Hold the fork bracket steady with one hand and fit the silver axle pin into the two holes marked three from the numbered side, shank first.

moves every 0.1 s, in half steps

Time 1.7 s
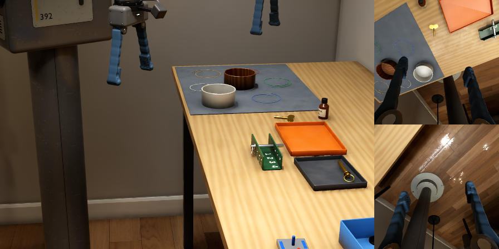C521 R468606604500600500452500412124e388546580 L557598697500600500452500412124e492553648

R500500500500500500497 L500500500500500500497
R513504504500498497500 L500506489499504499500
R532512510500494494490 L500516473493510496490
R559524519498488490500 L499532448488522492500
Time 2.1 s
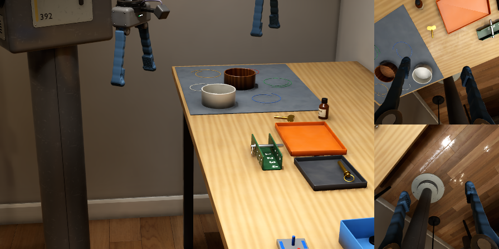C521 R470607605501600500453501412123e389547580 L557599695501600499450499413114e491554647

R584536527497480486484 L500546426483530489492
R603546533497476483500 L500556412480538487500
R610552534495476482492 L499562407478540485493
R612554535496476480500e569574537 L498568408477540484500
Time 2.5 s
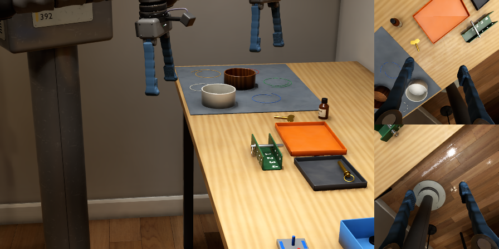C521 R488615610511599499466503406099e400555585 L557609679507599485431494428099e484560644

R612558535495476479493 L498570411477540484493
R610560534495474479500 L498574414475540485500e470580497
R607564534495474479500 L500574415475540485500e479614508
R584552527495480482500 L499562434481532488500e488624516
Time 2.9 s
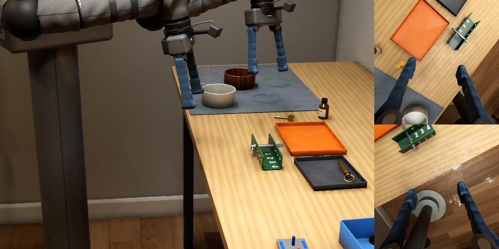C521 R507625616521598499482503402092e412568593 L556622664510595470415492447092e479574643

R549532515 Le495602520
L499512486e505576521
Le511558521
R517512505500496494493 L500514489494506497493
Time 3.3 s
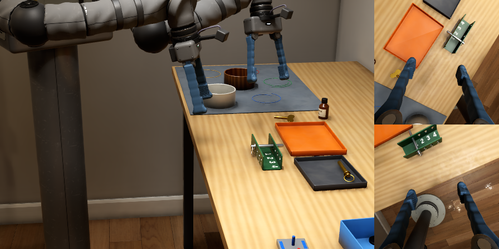C521 R511628617525597499485503401092e414572595 L556625661511594467412493452092e478589647

R547536514498488490500 L500540465487520493500e495570526
R576560524498480485486 L499568442481532488486e489610547
R590576529497476483500 L500584432477538487500e486638568
R590580529496476480481 L498588435477540487494e485636578
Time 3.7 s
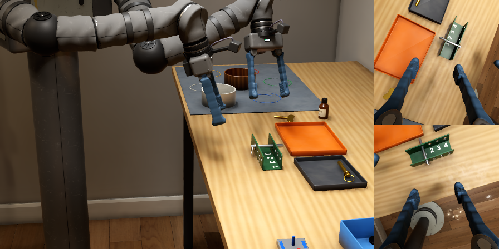C521 R523638621532595502496503400074e419580602 L556636651510589456405495469074e477606654

R582578527495478482500 L496584442477538487500e486612574
R567570522495480482497 L495576452478532488500e485580557
R552556515495484485500 L496560463483524489500e486548536
R534540510497490489500 L498542476487516493500
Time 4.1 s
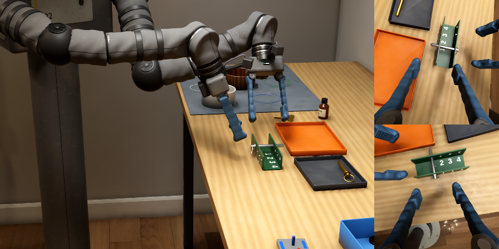C521 R534650625540591504508501400070e425588611 L556649643506583445401499488073e475621664

R519522506 L499522486
L501508496497504497497
hold
L500500500
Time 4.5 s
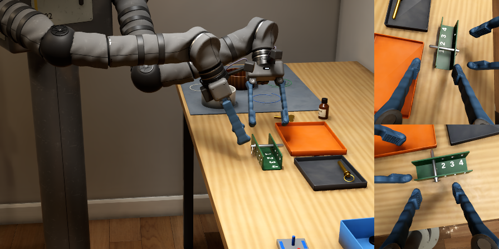C521 R536651625542591504509500400070e426590613 L556650642505582443400500491073e474623665

hold
hold
hold
Le503512511
Le507534537
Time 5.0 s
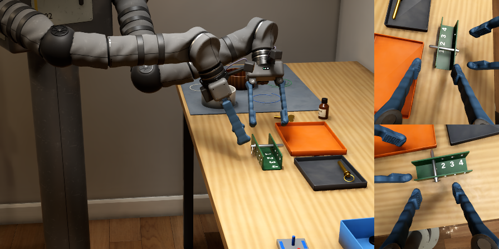C521 R536651625542591504509500400070e426590613 L556650642505582443400500491070e474623665

Le514554562
Le518562574
Le521558577
Le523550576
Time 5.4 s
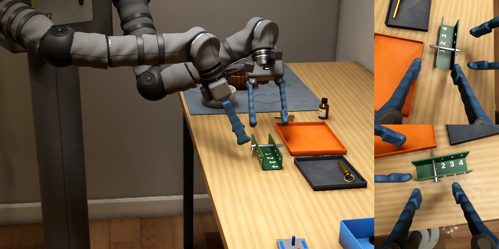C521 R536651625542591504509500400070e426590613 L556650642506582444400500491070e477632677

R500500500500498500492 L500500500499500501486e524544574
R503506500 L500506497e516530556
R503512500500500500477 L500514492497500500461e504516528
R506522500 L501526482e487502496
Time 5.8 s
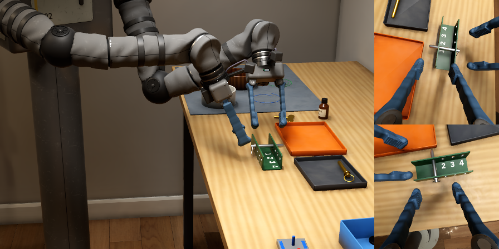C521 R536653625542591504509500400067e426590613 L556652641505582443400500491046e480638687

R506532500500500500468 L503536476499500499464
R508538500 L503542473
R510540498 L503542473500500500500
R514536499 L503534479
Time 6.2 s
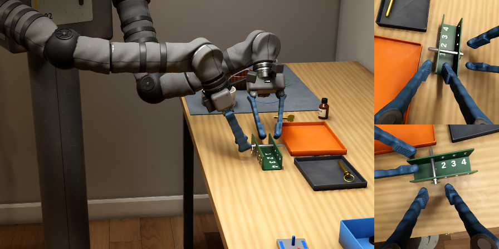C521 R538659625542591504510500400038e427592617 L556659637505582443400500491022e476637682

R517532499 L502526483
R517524499 L501516490
R514516502 L498508496500500500478
R511510502
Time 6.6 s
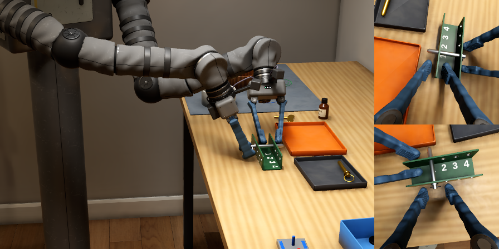C521 R540663625542591504510500400038e430593622 L556662635505582443400500491022e474635680

R510504501
R508502500
hold
hold
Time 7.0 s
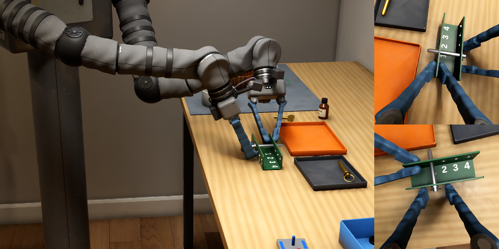C521 R542664625542591504510500400038e432592625 L557662635505582443400500491002e474636680

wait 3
R500500500500500500490
R500500500500500500490
R500500500500500500490
hold
R501500499500500500485
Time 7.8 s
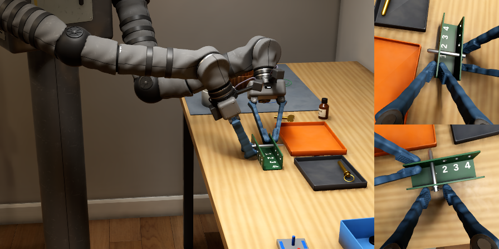C521 R542664626542591504510500400028e432593625 L556662635505582443400500491002e474635680

hold
hold
hold
R499500499
R489500498
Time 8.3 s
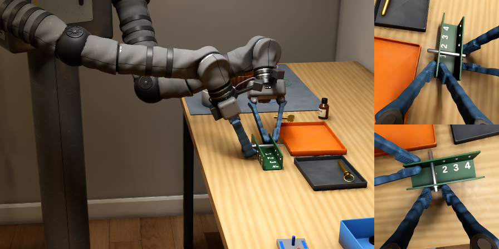C521 R542664626542591504510500400023e432592625 L556662635505582443400500491002e474635680

R479500497
R469500496
R469500496
R476500497
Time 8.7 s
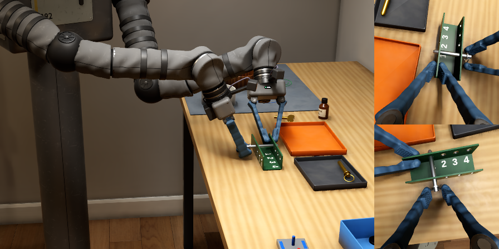C521 R538663625542591504510500400023e427595618 L556662635505582443400499491002e474635680

R483500498
hold
R497500500500500500510
R500500500500500500509
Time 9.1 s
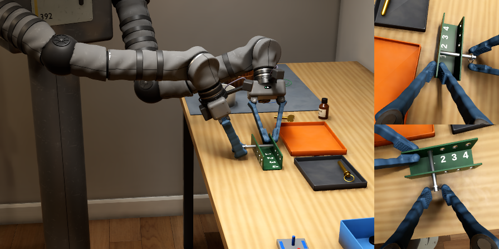C521 R535663625542591504510500400023e425596616 L556662635505582443400500491002e474635680

hold
hold
hold
R500500500
R503500500500500497500
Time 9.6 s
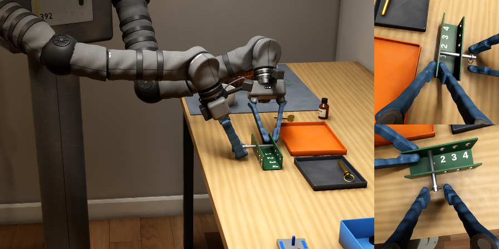C521 R535663625542591504510500400032e425596616 L556662635505582443400500491002e474636680

R510496501501500490500
R520494502502500483500
R527492503502500477500
R530492503503500476496
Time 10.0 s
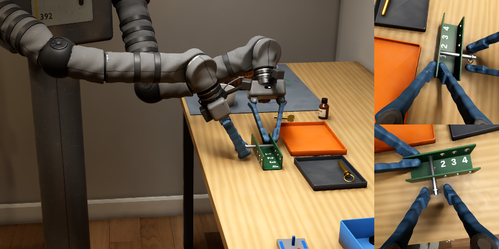C521 R538663625549587505510500400032e423597615 L556662635505582443400500491002e474636680

R524494503502500480500
R518494501501500484500
R511496502501500490500
hold
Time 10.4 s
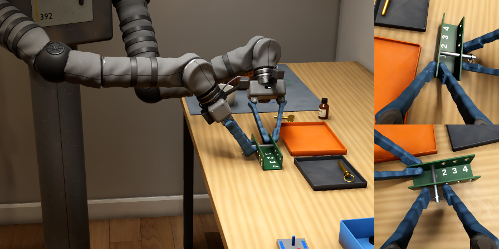C521 R542662625557582506510500400028e421600614 L556662635505582443400500491002e474636680

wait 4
R500500500500500500472
hold
hold
hold
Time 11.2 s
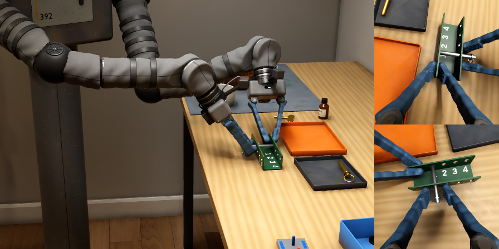C521 R542662625558581506510500400028e421600614 L556662635505582443400500491002e474636680

hold
hold
R497500500
R484500499
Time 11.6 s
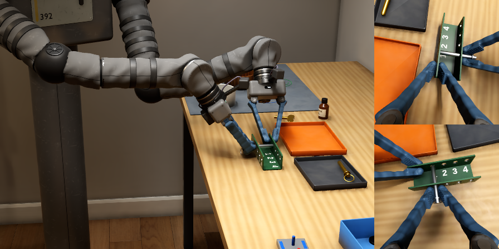C521 R542662625558581506510500400009e421600614 L556662635505582443400500491002e474636680

R470500497e472504468
R453500495e457506455
R443500494
R442500492
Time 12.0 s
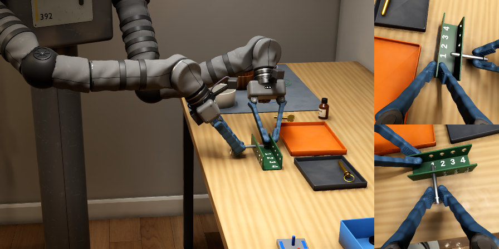C521 R534662625559581505510500400009e415601607 L556662635505582443400500491002e474636680

R447500492
R463500484
R478500474
R493500458
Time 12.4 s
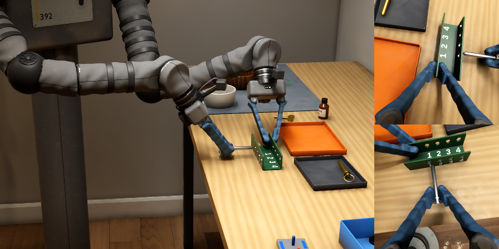C521 R528662622558581506510500400009e408603602 L556662635505582443400500491002e474636680

R504500446
R508500445
R510500454
R507498469
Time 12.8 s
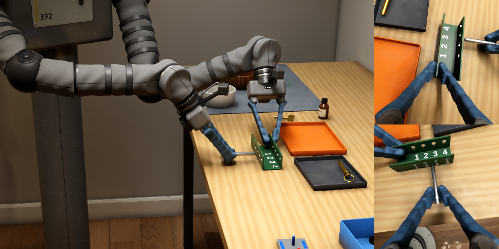C521 R529662613558581506510500400009e408602601 L556662635505582443400500491002e474636680

R506498481
hold
R501500496
hold
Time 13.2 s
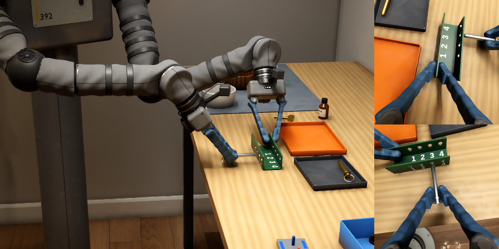C521 R529662611558581506510500400009e408601601 L556662635505582443400500491002e474636680

hold
hold
R504500501
R509498503
R513498504
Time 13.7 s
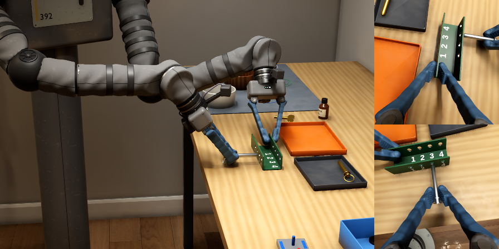C521 R530662611558581506510500400009e409601601 L556662635505582443400500491002e474636680

R516498504
R523500502
R530500503
R540500504
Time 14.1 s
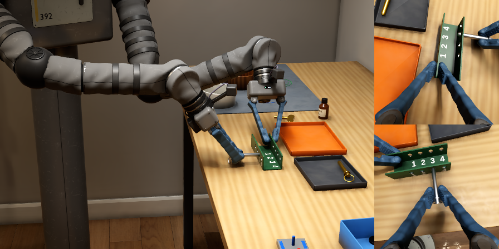C521 R534662612558581506510500401009e412600604 L556662635505582443400500491002e474636680

R544500505
R543500504
R535498503
R527500503
